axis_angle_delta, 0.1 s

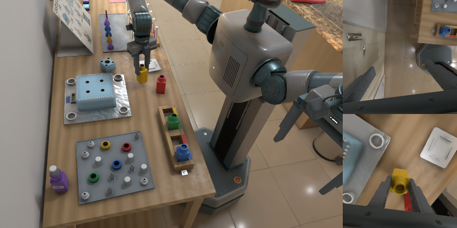R 391 -273 947, 0 0 -100, -98 -18 0, 43. L 348 522 1305, 0 0 -100, 0 -100 0, 128. Base. Camera 768 632 1767, -35 -55 -75, -89 45 9

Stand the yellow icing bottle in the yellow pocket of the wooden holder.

right position: -0.1 1.5 5.2; rotation: 0.00 0.01 1.00 7.0; gripper: 3.7
left position: 0.0 0.0 0.0; rotation: -0.21 -0.98 -0.01 0.1
base: 0.0 0.0 0.0
